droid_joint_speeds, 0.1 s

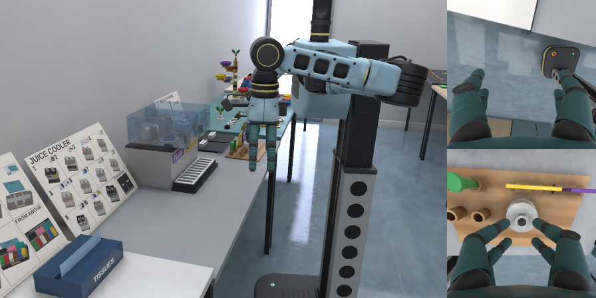R joints 57 97 -107 88 -82 41 -92, 253 -585 65, 0 0 -100, -20 -98 0, 34, tips 19 -25 131, 19 25 131, -19 25 131, -19 -25 131. L joints 86 124 -73 119 -81 101 -94, 235 527 378, 0 0 -100, 0 -100 0, 112, tips 19 66 131, 19 -66 131, -19 -66 131, -19 66 131. Torso joints 749. Base. Camera 259 1354 677, 7 -94 -33, -100 -8 2

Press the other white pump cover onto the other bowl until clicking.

[-0.03, -0.02, -0.01, 0.00, 0.00, -0.03, 0.02, 0.70, 0.000, 0.000, 0.000, 0.000, 0.000, 0.000, 0.000, 0.000, 0.000, 0.000, 0.000, 0.000, 0.00, 0.00, 0.00, 0.00, 0.00, 0.00, 0.00, 0.00, 0.000, 0.000, 0.000, 0.000, 0.000, 0.000, 0.000, 0.000, 0.000, 0.000, 0.000, 0.000, 0.000, 0.000, 0.000, 0.00]
